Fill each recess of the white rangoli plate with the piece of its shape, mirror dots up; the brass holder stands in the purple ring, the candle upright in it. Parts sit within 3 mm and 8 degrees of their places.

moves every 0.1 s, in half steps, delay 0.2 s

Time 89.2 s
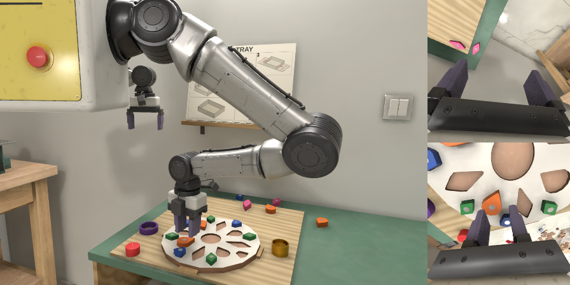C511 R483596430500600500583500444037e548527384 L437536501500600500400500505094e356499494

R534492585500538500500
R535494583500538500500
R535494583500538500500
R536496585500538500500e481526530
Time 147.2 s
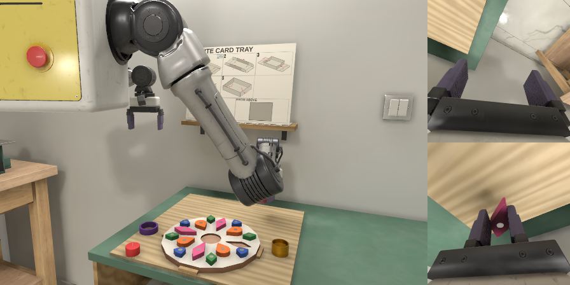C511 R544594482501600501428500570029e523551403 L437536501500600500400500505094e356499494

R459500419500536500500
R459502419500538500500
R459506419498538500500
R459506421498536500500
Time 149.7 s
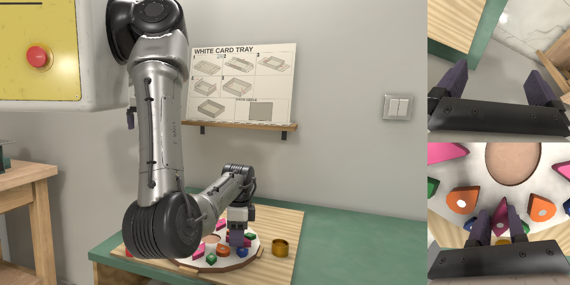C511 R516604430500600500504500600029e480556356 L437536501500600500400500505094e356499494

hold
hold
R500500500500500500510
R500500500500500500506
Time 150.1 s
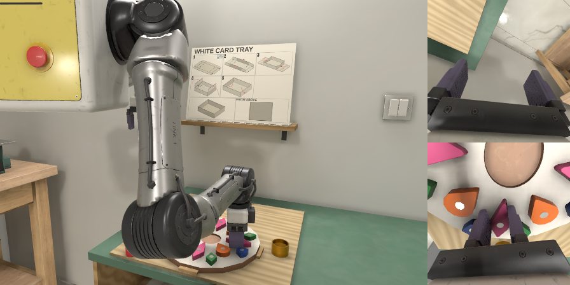C511 R516605430500600500504500600029e480556356 L437536501500600500400500505094e356499494

hold
hold
R500498500
R500480500
R496464500
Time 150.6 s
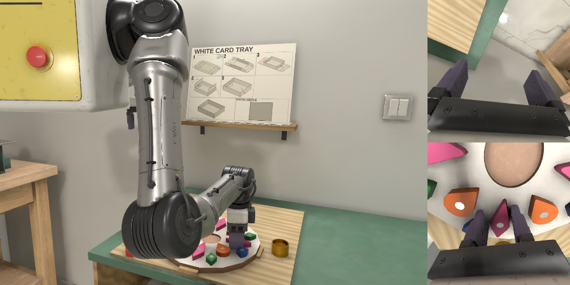C511 R516606430500600500504500600036e480556356 L437536501500600500400500505094e356499494

R480462506500490500500
R461470513500478500537
R444478521500468500500
R434482524500462500500
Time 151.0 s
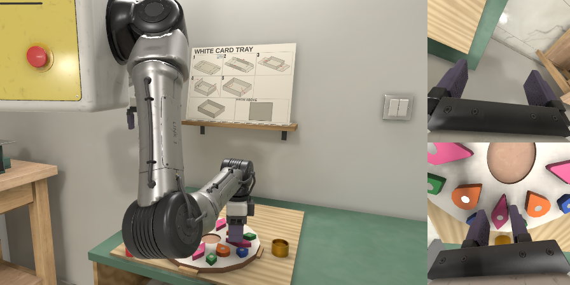C511 R514600430500600500501500600035e481556356 L437536501500600500400500505094e356499494

R428486526498462500500
R426490527498462502500
R424494527500462502500
R426494527500462500500
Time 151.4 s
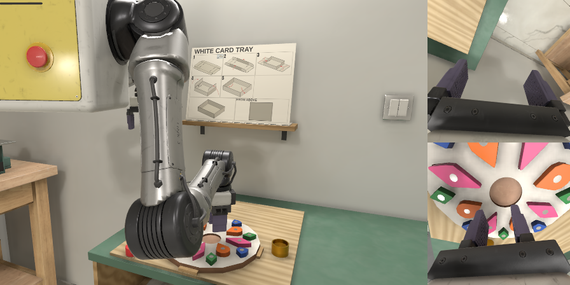C511 R501595435501600500475500597044e482556356 L437536501500600500400500505094e356499494

R426498527500462500500e512510523
R426500527500462502500
R426502527500462502500
R426504527500460500500
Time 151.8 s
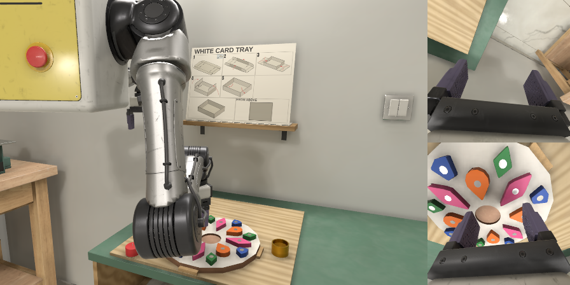C511 R485594441500600500449500586072e483558360 L437536501500600500400500505094e356499494

R426506527500460500500
R426508527500462502500
R428514524500464502500
R430516524500464500500
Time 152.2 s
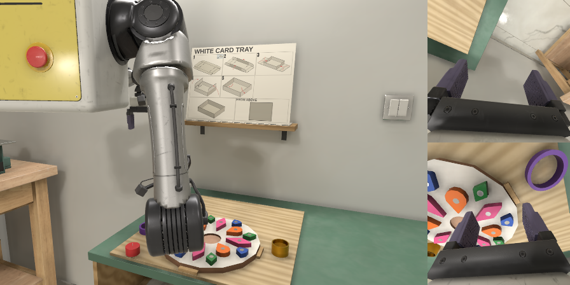C511 R469595447501600500426501567072e483561368 L437536501500600500400500505094e356499494

R440518521500468500500
R451518518500474502500
R467518513500480502500
R479516508500486500500
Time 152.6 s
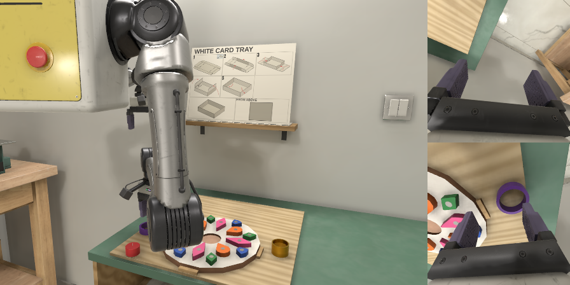C511 R454598453501600500411501546072e481563376 L437536501500600500400500505094e356499494

R490510503500492500500
R496504500
hold
hold
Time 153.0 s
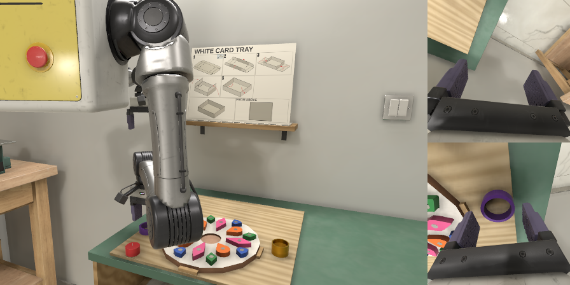C511 R449602455500600500407501536072e481564380 L437536501500600500400500505094e356499494

R502510498
R504522496
R504526496
R502522498
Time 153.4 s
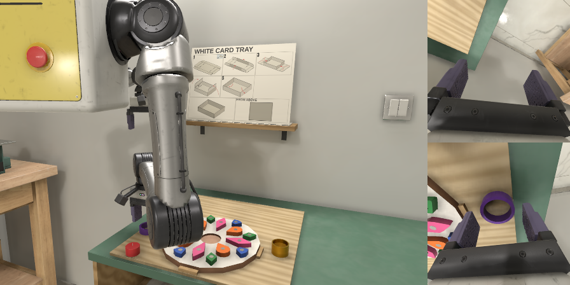C511 R449603454500600500407500535072e481564380 L437536501500600500400500505094e356499494

R500514502
R502510500
hold
hold
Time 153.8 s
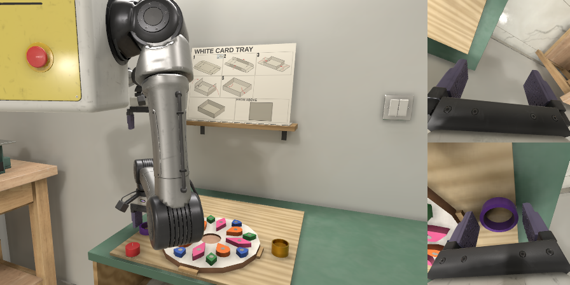C511 R449607454500600499407500536072e481564379 L437536501500600500400500505094e356499494

hold
R498500502500500500460
R500500502500500500460
R500500500500500500460
hold
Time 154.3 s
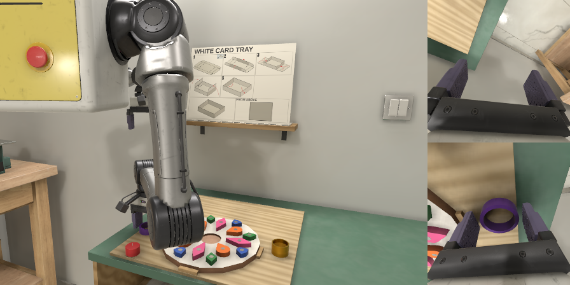C511 R449608454500600500407500536072e481564379 L437536501500600500400500505094e356499494

R500500500500500500460
R500500500500500500460
R500500500500500500490
R500500500500500500490
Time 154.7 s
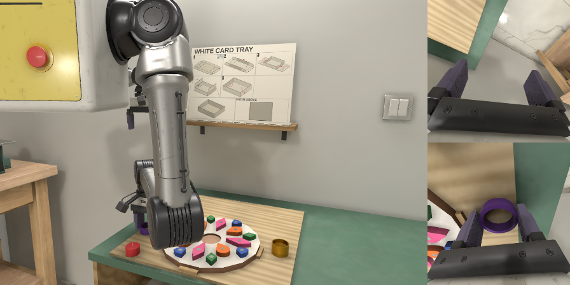C511 R450608454500600500407500536057e481564379 L437536501500600500400500505094e356499494

R500488500500500500490
R500468500
R512454497
R531452489
R557458481
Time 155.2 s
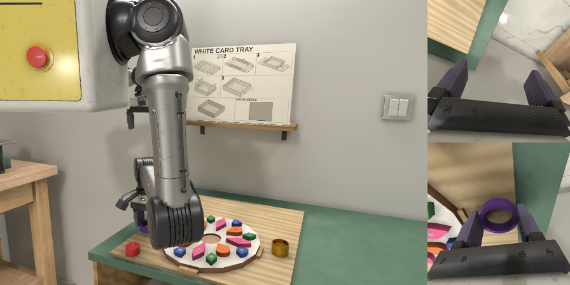C511 R450605454500600500407500536057e481564379 L437536501500600500400500505094e356499494

R576466475
R590476472
R596484469e573470459
R596492469
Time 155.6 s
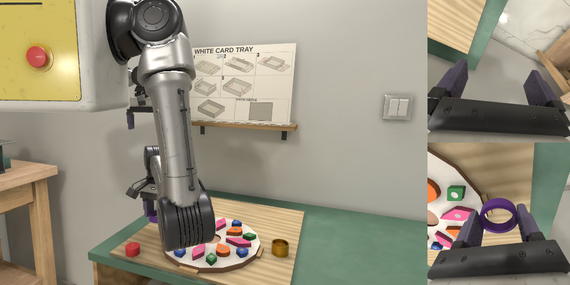C511 R460596450500600500407500536057e488562375 L437536501500600500400500505094e356499494

R596500469
R592510470
R586518470
R572522476
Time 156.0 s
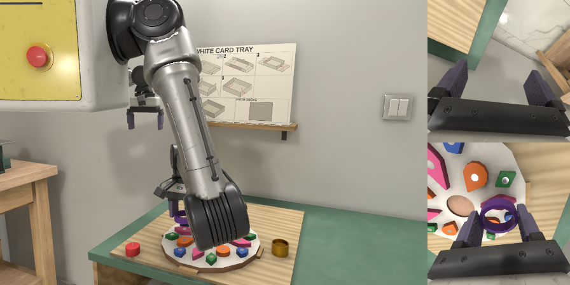C511 R481593444500600500407500536057e503555365 L437536501500600500400500505094e356499494

R555526483
R535528489
R516524495
R504516500
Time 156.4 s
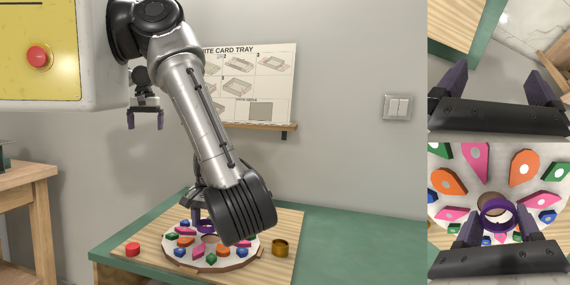C511 R496598438500600500406500535057e511548358 L437536501500600500400500505094e356499494

hold
hold
hold
R500502500
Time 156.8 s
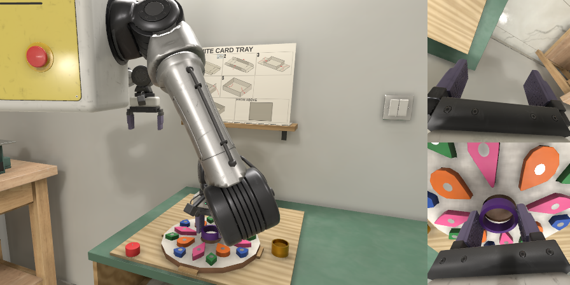C511 R498602438500600500406500535057e511547357 L437536501500600500400500505094e356499494

R498508500
R498510500
R498510500
R500508500
R500508500
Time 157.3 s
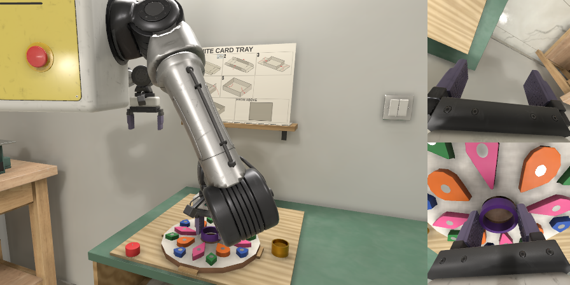C511 R498603438500600499407500535057e511548358 L437536501500600500400500505094e356499494

R500508500
R500508500
R500506500
R500504500
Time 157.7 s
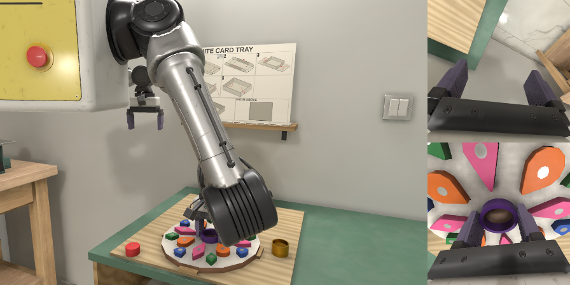C511 R498605438500600500407500536057e511548358 L437536501500600500400500505094e356499494

hold
hold
R500500500500500500510
R500500500500500500506
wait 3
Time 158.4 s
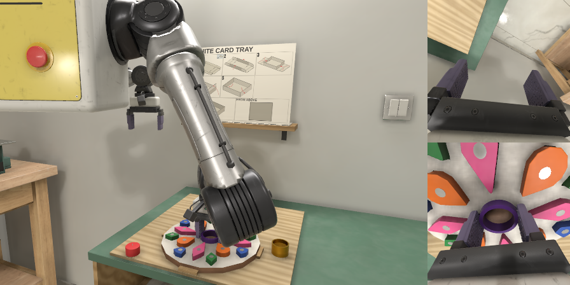C511 R498606438500600500407500536057e510548358 L437536501500600500400500505094e356499494

hold
R500494500
R500476500
R508460497500502500500
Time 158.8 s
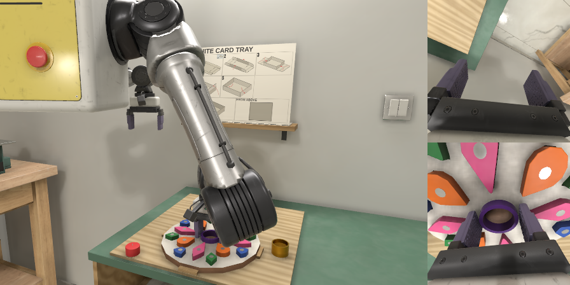C511 R498606438500600500407500536063e510548358 L437536501500600500400500505094e356499494

R530454493500506500500
R555458489500510500497
R579466483500512500500
R592476478500514500500
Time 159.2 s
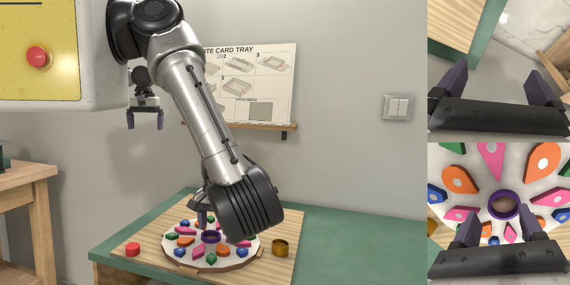C511 R501598437500600500407500537063e513546356 L437536501500600500400500505094e356499494

R600486475500514500500
R600496477500516500500
R599504479500516498500
R591512480500514498500
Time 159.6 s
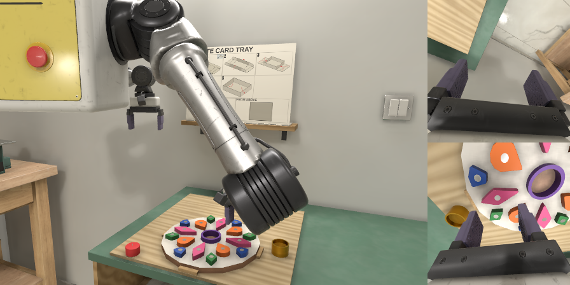C511 R522593432499600500412500547060e519539351 L437536501500600500400500505094e356499494

R577518481500512500500
R561522485500510500500
R541522490
R524518496500504498500
